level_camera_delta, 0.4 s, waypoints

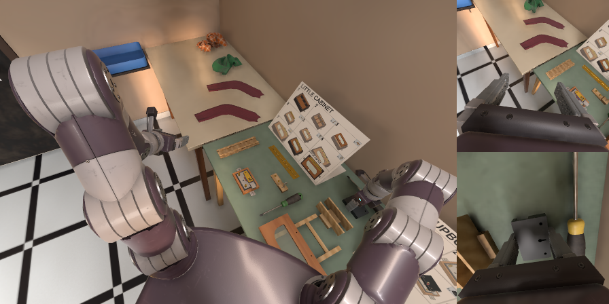R 554 843 330, 0 100 0, 93 0 37, 59. L -202 550 473, 17 66 73, 96 5 -27, 94. Base. Camera 861, 0 81 59, 100 0 0

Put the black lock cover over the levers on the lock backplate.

R501487500500499501490 L500500500 B500500500
